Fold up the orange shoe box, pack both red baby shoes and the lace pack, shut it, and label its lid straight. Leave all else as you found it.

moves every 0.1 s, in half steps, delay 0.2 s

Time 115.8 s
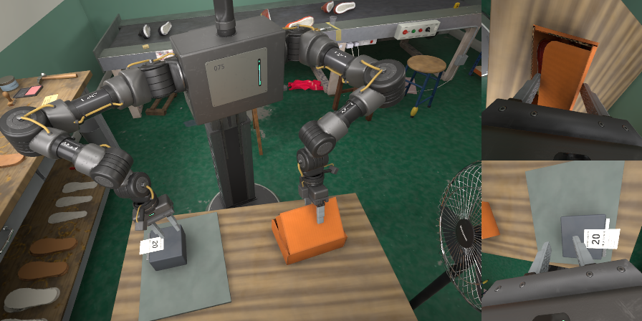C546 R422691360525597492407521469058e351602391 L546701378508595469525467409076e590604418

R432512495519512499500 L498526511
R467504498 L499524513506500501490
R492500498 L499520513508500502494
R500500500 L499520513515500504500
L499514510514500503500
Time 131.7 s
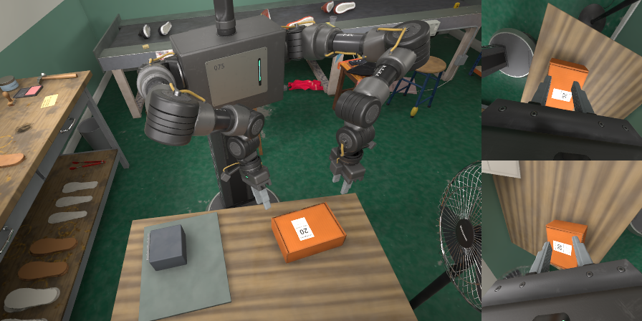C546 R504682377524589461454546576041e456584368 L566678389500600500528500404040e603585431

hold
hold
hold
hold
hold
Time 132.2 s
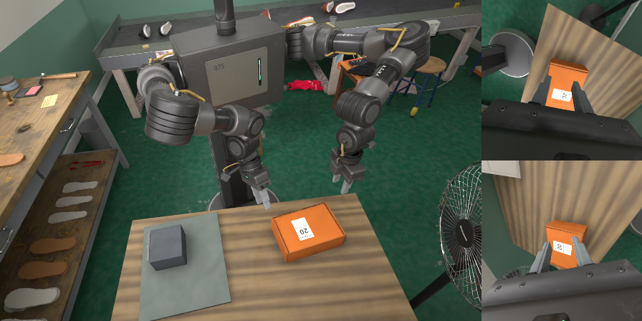C546 R504682377524589461454546576041e456584368 L566678389500600500528500404040e603585431

done
